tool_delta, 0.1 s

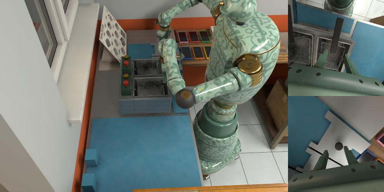R 131 1149 1533, 0 100 1, 64 0 77, 50. L 103 994 1019, -2 100 1, 4 1 -100, 50. Base. Camera 1226, -1 75 66, 100 1 0

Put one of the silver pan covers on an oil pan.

R500510504500500506500 L505538508500501500500 B500500500
